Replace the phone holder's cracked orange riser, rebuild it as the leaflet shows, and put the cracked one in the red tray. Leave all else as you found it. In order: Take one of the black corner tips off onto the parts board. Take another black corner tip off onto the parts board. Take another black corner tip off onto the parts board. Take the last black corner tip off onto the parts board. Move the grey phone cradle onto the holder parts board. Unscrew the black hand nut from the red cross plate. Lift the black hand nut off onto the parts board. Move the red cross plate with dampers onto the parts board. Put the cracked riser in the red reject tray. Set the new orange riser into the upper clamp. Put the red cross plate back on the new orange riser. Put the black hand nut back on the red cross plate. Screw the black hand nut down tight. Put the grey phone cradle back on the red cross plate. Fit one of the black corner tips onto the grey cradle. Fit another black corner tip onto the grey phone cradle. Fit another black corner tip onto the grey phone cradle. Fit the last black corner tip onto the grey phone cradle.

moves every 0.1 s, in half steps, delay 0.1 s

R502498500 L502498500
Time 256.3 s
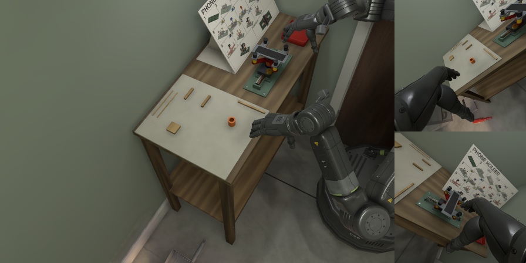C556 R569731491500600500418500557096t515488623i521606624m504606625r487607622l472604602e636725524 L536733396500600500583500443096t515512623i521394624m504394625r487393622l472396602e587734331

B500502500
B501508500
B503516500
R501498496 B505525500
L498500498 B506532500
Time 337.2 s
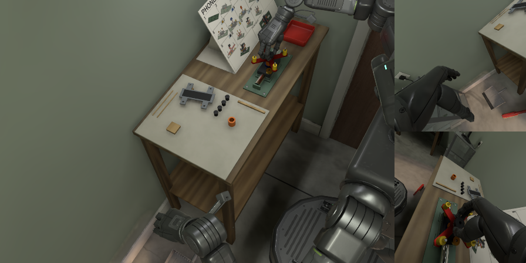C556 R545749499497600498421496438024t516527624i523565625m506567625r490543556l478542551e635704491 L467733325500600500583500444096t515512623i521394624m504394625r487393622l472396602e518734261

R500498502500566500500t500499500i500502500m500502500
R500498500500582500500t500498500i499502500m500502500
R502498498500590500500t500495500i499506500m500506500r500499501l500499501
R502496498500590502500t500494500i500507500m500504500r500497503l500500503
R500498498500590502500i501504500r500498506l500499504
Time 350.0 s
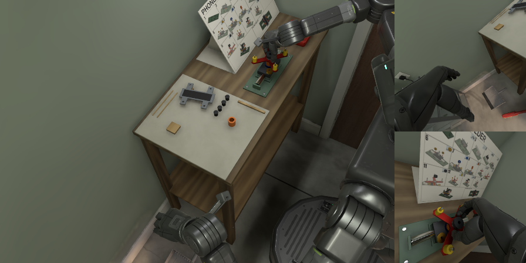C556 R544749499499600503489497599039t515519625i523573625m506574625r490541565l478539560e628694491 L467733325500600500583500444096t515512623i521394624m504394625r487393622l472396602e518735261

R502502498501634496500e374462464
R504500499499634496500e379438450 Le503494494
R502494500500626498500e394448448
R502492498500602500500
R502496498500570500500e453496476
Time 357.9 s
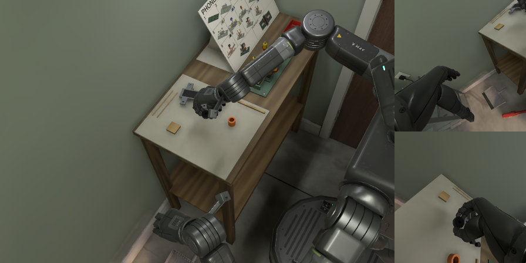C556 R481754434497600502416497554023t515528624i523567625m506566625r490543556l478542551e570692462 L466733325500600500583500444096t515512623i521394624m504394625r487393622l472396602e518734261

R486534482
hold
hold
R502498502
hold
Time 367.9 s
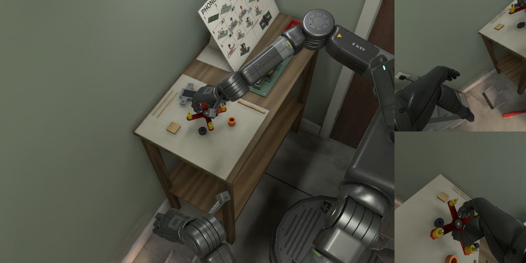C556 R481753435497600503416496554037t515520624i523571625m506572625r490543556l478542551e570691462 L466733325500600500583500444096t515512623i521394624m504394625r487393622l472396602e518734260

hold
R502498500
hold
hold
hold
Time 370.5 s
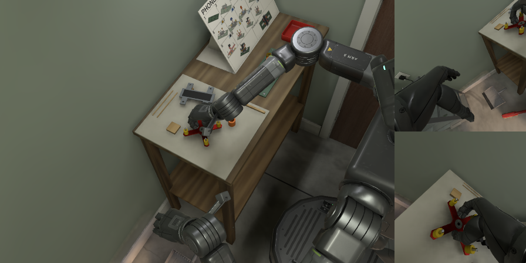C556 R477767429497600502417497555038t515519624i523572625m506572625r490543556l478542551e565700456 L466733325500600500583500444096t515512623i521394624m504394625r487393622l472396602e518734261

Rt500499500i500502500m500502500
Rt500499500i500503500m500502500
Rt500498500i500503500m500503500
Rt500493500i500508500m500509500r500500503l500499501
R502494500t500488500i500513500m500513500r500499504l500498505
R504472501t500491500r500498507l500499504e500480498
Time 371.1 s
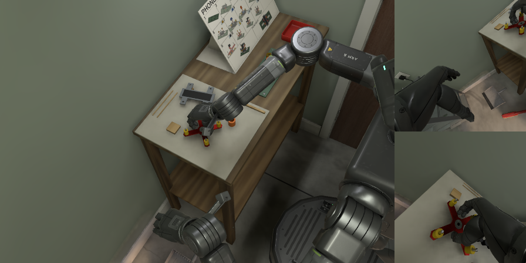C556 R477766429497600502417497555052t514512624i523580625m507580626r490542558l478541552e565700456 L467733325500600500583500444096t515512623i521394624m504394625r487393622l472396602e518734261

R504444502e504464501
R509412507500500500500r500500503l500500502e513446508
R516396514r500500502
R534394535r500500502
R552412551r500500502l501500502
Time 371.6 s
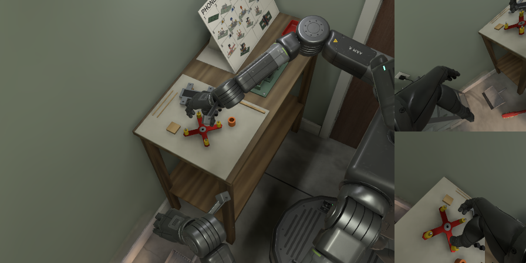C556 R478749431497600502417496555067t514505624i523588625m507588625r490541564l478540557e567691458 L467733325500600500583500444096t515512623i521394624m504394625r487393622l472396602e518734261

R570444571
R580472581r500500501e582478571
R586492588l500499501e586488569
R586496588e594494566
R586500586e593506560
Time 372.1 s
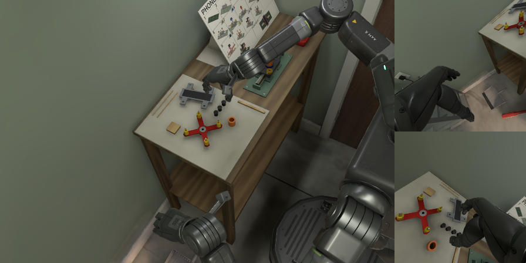C556 R496740449497600502417496555068t514505624i523588625m507588625r490541566l479539559e584684473 L467733325500600500582500443096t515512623i521394624m504394625r487393622l472396602e518734261

R586496588e602504555
R586498586500498500500e603508547
R586496588e608510542
R588498588e607514534
R588500588e605518528
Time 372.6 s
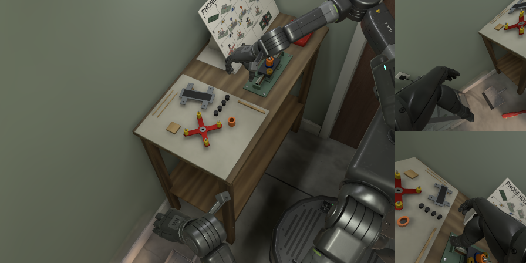C556 R516740470496600502416496554068t514505624i523588625m507588625r490541566l478539559e609685486 L467733325500600500583500444096t515512623i521394624m504394625r487393622l472396602e518734261

R586498588e606520522
R586500588e604518509
R586504588
R582510583
R564526565
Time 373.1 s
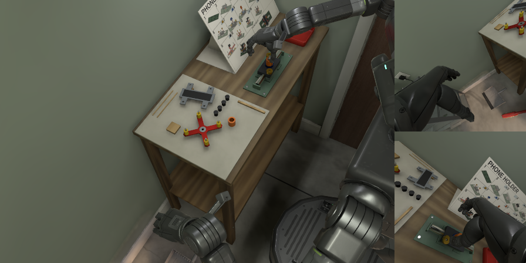C556 R537740491497600502416496554068t514505624i523588625m507588625r490541566l478539559e635690490 L467733325500600500583500444096t515512623i521394624m504394625r487393622l472396602e518734261

R543536544
R522528521
hold
hold
hold
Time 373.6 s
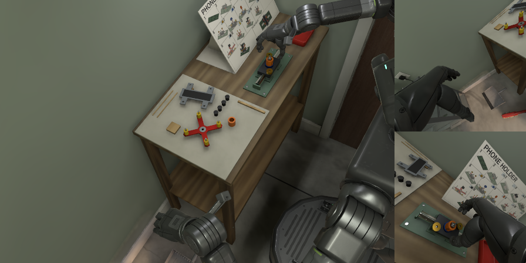C556 R545746499497600502416496554068t514505624i523588625m507588625r490541566l478539559e646695490 L467733325500600500583500444096t515512623i521394624m504394625r487393622l472396602e518734261

R500498500
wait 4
R498500500
hold
hold
hold
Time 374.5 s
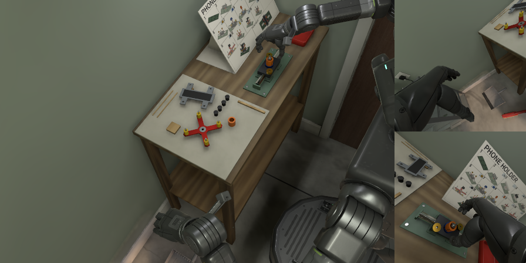C556 R544746499497600502416496554068t514505624i523588625m507588625r490541566l478539559e645695490 L467733325500600500583500444096t515512623i521394624m504394625r487393622l472396602e518734261

R502518500t501503500i501496500m500497500
R502536500502498500500t501509500i501491500m500492500
R502550500t500512500i500487500m500488500
R502546500t500512500i500488500m500488500
R502530498t500510500i500488500m500488500
Rt500509500i500489500m500488500
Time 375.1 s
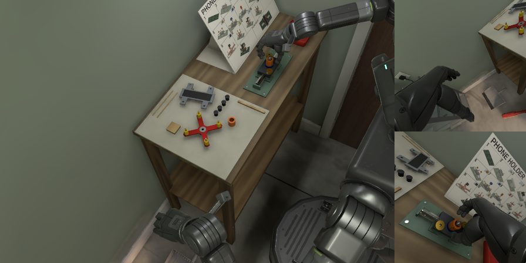C556 R544754499497600503416496554043t515517624i524575625m507576626r490541566l478539559e645697490 L467733325500600500583500444096t515512623i521394624m504394625r487393622l472396602e518734261

Rt500509500i500490500m500489500
Rt500510500i500495500m500494500
Rt500500499i499500500m500499500
Rt500504498i499498499m500497498r500500499l501500499
R500500500t501509497i499495498m499494497r500500497l501500497
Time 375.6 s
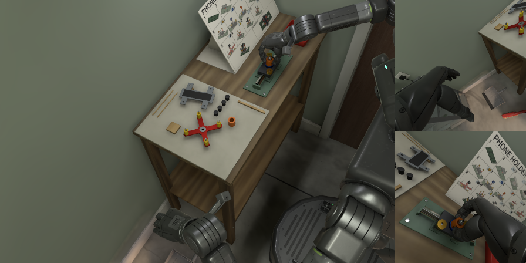C556 R544756499497600503416496554022t515526625i524564625m507564626r490541566l478539559e645698490 L467733325500600500583500444096t515512623i521394624m504394625r487393622l472396602e518734261

Rt501513497i499494498m499493497
Rr500500497l501500497
Rt501510498r500500497
Rt500508498i500496499m500495498r500500497l500501498
Rr500500497l500500498
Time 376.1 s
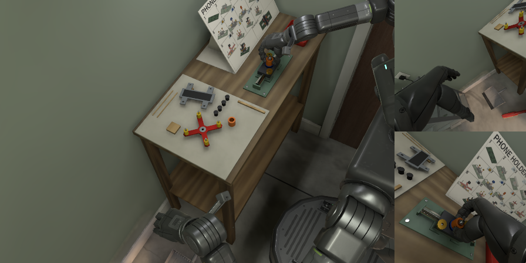C556 R544756499497600503416496554020t515527624i523562625m506563625r490540562l479539555e645698490 L467733325500600500583500444096t515512623i521394624m504394625r487393622l472396602e518734261

Rr500500497l500500498
R502496500l500501498
R502480500r500501498
R502462500e504484499
R500446500r500501498l500501499e502480498
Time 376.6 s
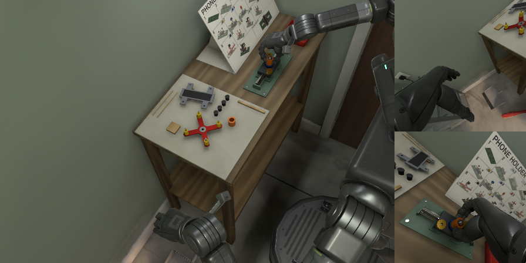C556 R544754499497600503416496554020t515527624i524562625m506563625r490541558l479540552e645698490 L467733325500600500583500444096t515512623i521394624m504394625r487393622l472396602e518734261

R504440502500502500500e506480497
R514440518500508500500
R529446540500516500500r499501499
R548466565500526500500
R560482582500534500500
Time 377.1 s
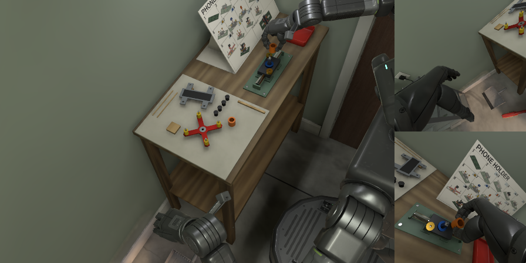C556 R548741503497600503420496559020t515527624i524562625m506563625r490542556l478541551e648694489 L467733325500600500583500443096t515512623i521394624m504394625r487393622l472396602e518734261

R569494593500538500500
R569498593500538500500
R571500594500538500500
R569500593500538500500
R569508591500536500500e521502495 Le498500500
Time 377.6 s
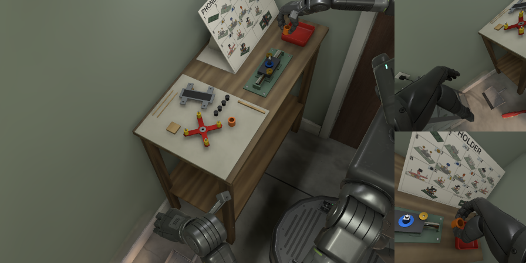C556 R564740526498600503442496581020t515527624i524562625m506563625r490542556l478541551e656697488 L467733325500600500583500444096t515512623i521394624m504394625r487393622l472396602e518734261

R566522587500532500500
R559546578502524500500
R550566569502516498500
R538572549
R524558533t501511497i499496499m500494498r500501500
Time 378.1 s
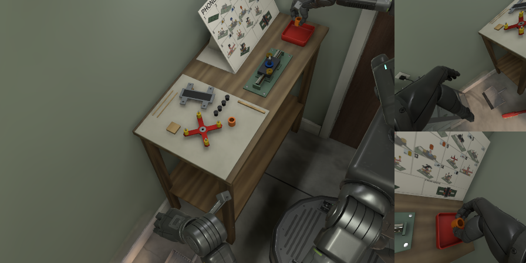C556 R578750545499600504460496592020t515527624i524562625m506563625r490542556l478541551e660699486 L467733325500600500583500444096t515512623i521394624m504394625r487393622l472396602e518734260

R512534516t501512497i499495499
R503512504t501508498i499497499m500495498
hold
hold
hold
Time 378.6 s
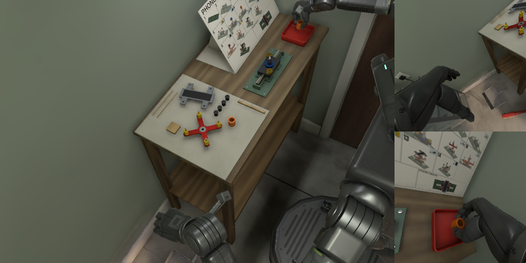C556 R581756548499600504460496592020t515527624i523562625m506563625r490543556l478541551e661701486 L467733325500600500583500444096t515512623i521394624m504394625r487393622l472396602e518734260

hold
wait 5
R500522500500502502500
R502546500
R504560501
R502550500
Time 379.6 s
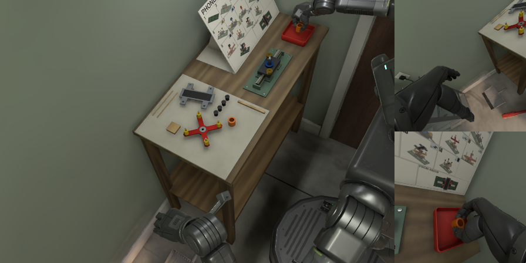C556 R581762548498600504461496592020t515527624i523562625m506563625r490543556l478541551e660702487 L467733325500600500583500444096t515512623i521394624m504394625r487393622l472396602e518734260

R500530500
hold
hold
Rt499508498
hold
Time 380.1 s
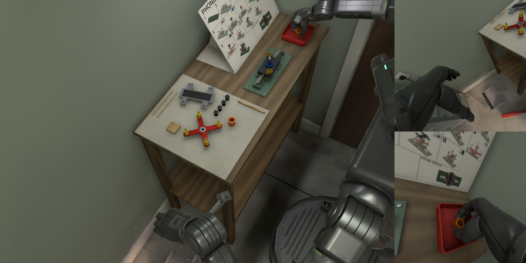C556 R581768548498600504461495592020t515527624i523562625m506563625r490543556l478541551e659703487 L467733325500600500583500444096t515512623i521394624m504394625r487393622l472396602e518734260

hold
Rt500506499i500498500m500496499
R500498500500498500500t500502500i500499500m500499500
Rt501500500i500501500m500501500
R502498500500500500500t501499500i500502500
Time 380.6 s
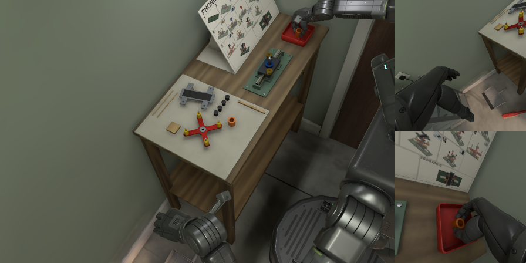C556 R581767548498600504461495592022t514526624i523562625m506564625r490543556l478541551e659703487 L467733325500600500583500444096t515512623i521394624m504394625r487393622l472396602e518734260

Rt500498500i500502500m500502500
R500494498t500498500i500503500m500502500
R500474498t500495500i500507500m500507500r500499501l500499501
R498448498t500489500i500513500m500513500r500498504l500499504
R495416493t500487500i500515500m500515500r500499503l500499503e506484499
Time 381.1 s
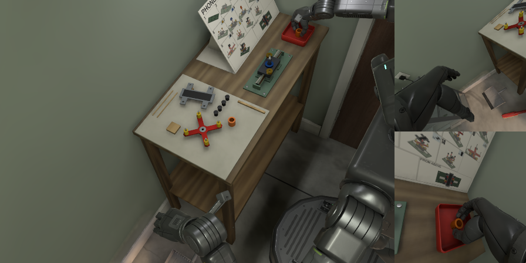C556 R581765548498600504461496592033t514522624i523569625m506570625r490542557l478541552e660703487 L467733326500600500583500444096t515512623i521394624m504394625r487393622l472396602e518734260

R488396482t500492500m500510500r500499507l501499505e506476499
R476392465500498500500r500499505l501499504
R464406447498494498500r500499505l501499504
R449438427498490498500r500500502l500500502
R438466414500486500500
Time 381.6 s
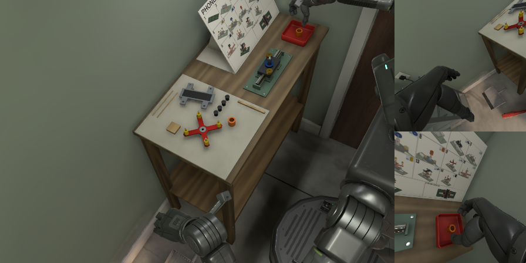C556 R576742540498600504459496591055t514512624i523582625m506582625r490540565l479539559e661698486 L467733325500600500583500444096t515512623i521394624m504394625r487393622l472396602e518734261

R433488405500484500500
R432494403500482500500
R432498401498482500500e462484511
R432500403498482500500e457482509
R432500401500482500500e451480508
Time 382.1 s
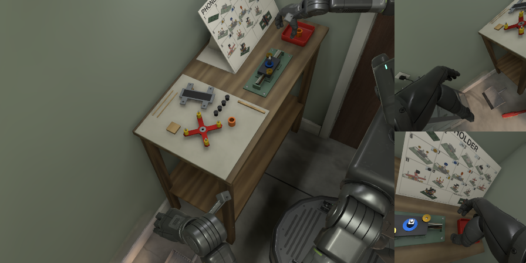C556 R559740517498600504447496585055t514512624i523582625m506582625r490540566l478539559e654696488 L467733325500600500583500444096t515512623i521394624m504394625r487393622l472396602e518734260

R434500401500484500500e443480507
R434498403500484500500e439476506
R434498403498482500500
R432498403498482500500
R432498403498482502500
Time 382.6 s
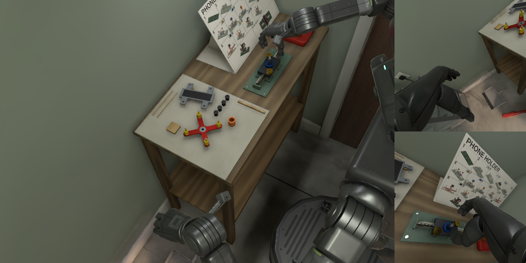C556 R543740494498600503435496576055t514512624i523582625m506582625r490540566l478539559e640690490 L467733325500600500583500444096t515512623i521394624m504394625r487393622l472396602e518734260

R434500401500482500500
R436498403500482500500e413480489
R434498403500484500500e411478485
R434498403500484502500e412480481
R434500401500482502500e407486474
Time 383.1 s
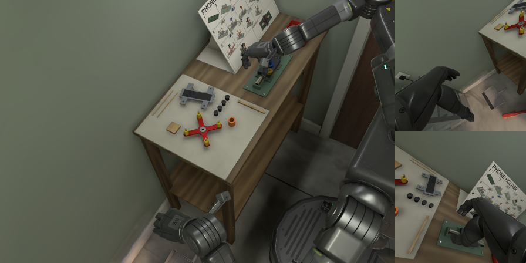C556 R526740470497600503425496566055t514512624i523582625m506582625r490540566l478539559e619686489 L467733325500600500583500444096t515512623i521394624m504394625r487393622l472396602e518734260

R434500403500482502500e409488468
R435512405498484500500
R439528410498486500500
R448552419500490500500
R456572434500494502500e428532467
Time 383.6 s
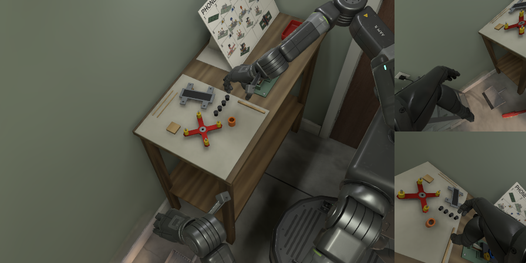C556 R510744447497600502417497555055t514512624i523582625m506582625r490540566l478539559e597685481 L467733325500600500583500444096t515512623i521394624m504394625r487393622l472396602e518734261

R470574452
R480560467
R492534483
R499512494
hold
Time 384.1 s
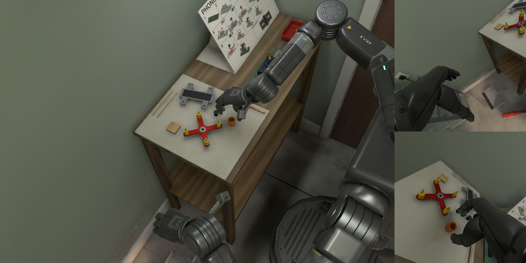C556 R503758437497600502416496554055t514512624i523582625m506582625r490540566l478539559e584692475 L466733325500600500583500444096t515512623i521394624m504394625r487393622l472396602e518734260

hold
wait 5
R504496502
R506496503
hold
hold
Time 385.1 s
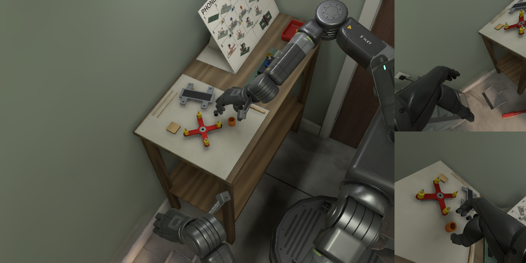C556 R504758437497600502416496554055t514512624i523582625m506582625r490540566l478539559e584692475 L467733325500600500583500444096t515512623i521394624m504394625r487393622l472396602e518734260

R502498500
hold
R504508499t501506501i500494501m500494500
R506524497t501512501i500489501m500489500
R508538497t500512500i500488500m500488500
R506544499t500511500i500488500m500488500
R504536501t500511500i500494500m500489500
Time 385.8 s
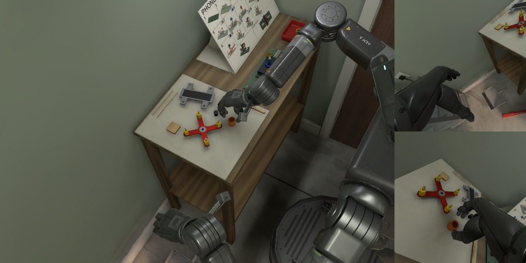C556 R504762437497600502416496554035t515522625i523572626m506572626r490540566l478539559e584695475 L467733325500600500583500444096t515512623i521394624m504394625r487393622l472396602e518734260

R504518501t500504500i500494500m500494500
Rt500501499i500498499m500499499
Rt501506498i500496499m500498499
Rt501513496i499494498m500495498r500500497l501500497
R502498500t501513496
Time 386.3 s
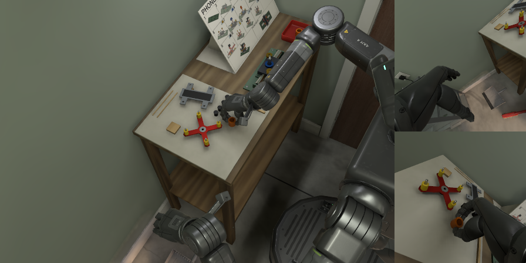C556 R505767437497600502416496554022t515527625i524565625m506564625r490540566l478539559e584698475 L467733325500600500583500444096t515512623i521394624m504394625r487393622l472396602e518734260

Rt501510497m500496498r500500497e498490498
Rt501509498r500500497l501501498
Rl501501498
Rt501510498r500500497l500500498
R502486500l500500498
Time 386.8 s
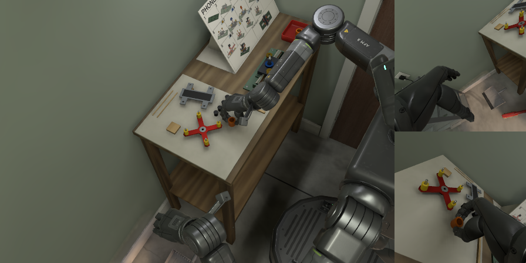C556 R505767437496600502416496554020t515529624i523565625m507563625r490540561l479540555e583697475 L467733325500600500583500444096t515512623i521394624m504394625r487393622l472396602e518734260

R502462500t501511497r500501497l500500498
R505430507l500501498
R512406516r500501498
R522396531t501511497i499493498m499495498r500501498l500501499e540444515
R534402549l500501499e557448523
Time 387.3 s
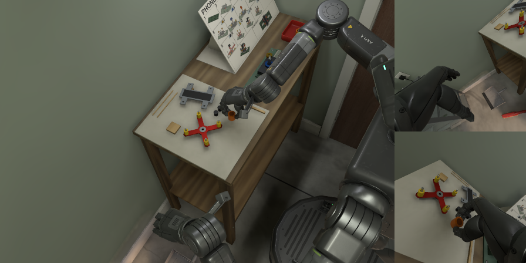C556 R505756438496600502416496554020t515529624i523565625m507564625r490541557l479541552e586691476 L466733325500600500583500444096t515512623i521394624m504394625r487393622l472396602e518734260

R545424570t501512497r499501499e576464534
R556456586r499502499e588484539
R562480597t501513496i499492498
R566494599r500501500
R568496601
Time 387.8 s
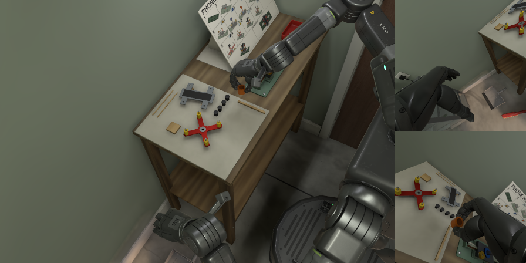C556 R516740455496600502416496554020t515529624i523565625m506563625r490543556l478542551e605684484 L467733325500600500583500444096t515512623i521394624m504394625r487393622l472396602e518734261

R566498601
R566498601e598518519
R566498601e597518512
R566500601e592518506
R566504601e584522503
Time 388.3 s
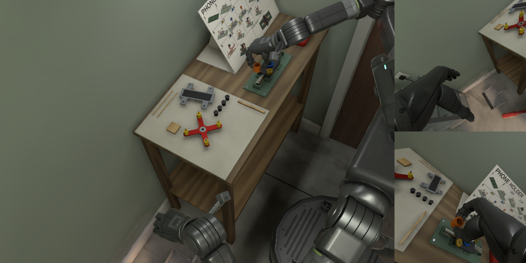C556 R532740479496600502416496554019t515529624i523565625m506563625r490543556l478542551e630689490 L467733325500600500583500444096t515512623i521394624m504394625r487393622l472396602e518734261

R559510590e571520497
R544522566
R525524540
R512516518
hold
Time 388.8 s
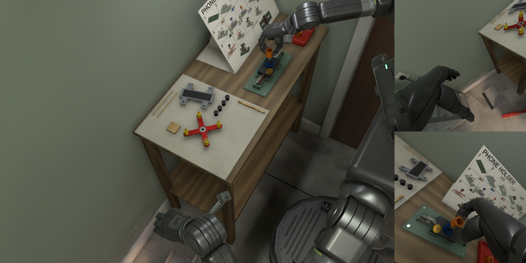C556 R544744498496600502416496554019t515529624i523565625m506563625r490543556l478542551e645694490 L467733325500600500583500444096t515512623i521394624m504394625r487393622l472396602e518734261

hold
hold
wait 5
R500498500
R498500500
hold
